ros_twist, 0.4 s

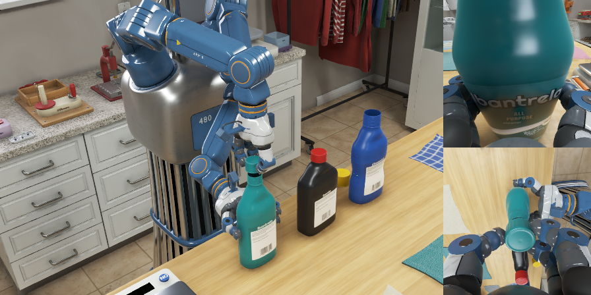R 642 -219 1183, 0 0 -100, -99 12 0, 27, tips 0 -25 115, 16 26 117, -16 24 116. L 633 -219 1008, 98 -5 -17, -5 -100 0, 92, tips 0 58 116, 15 -56 118, -15 -57 118. Camera 1395 -824 1765, -72 49 -49, 60 80 -7

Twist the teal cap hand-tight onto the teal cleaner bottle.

right_twist: {linear: {x: 0.000, y: 0.003, z: -0.032}, angular: {x: 0.00, y: 0.00, z: 0.00}}
right_gripper: {position: 0.011}
right_thumb: {thumb_x: 0.000, thumb_y: 0.000, thumb_z: 0.000}
right_index: {index_x: 0.000, index_y: 0.000, index_z: 0.000}
right_middle: {middle_x: 0.000, middle_y: 0.000, middle_z: 0.000}
left_twist: {linear: {x: 0.000, y: 0.000, z: 0.000}, angular: {x: 0.00, y: 0.00, z: 0.00}}
left_gripper: {position: 0.077}
left_thumb: {thumb_x: 0.000, thumb_y: 0.000, thumb_z: 0.000}
left_index: {index_x: 0.000, index_y: 0.000, index_z: 0.000}
left_middle: {middle_x: 0.000, middle_y: 0.000, middle_z: 0.000}
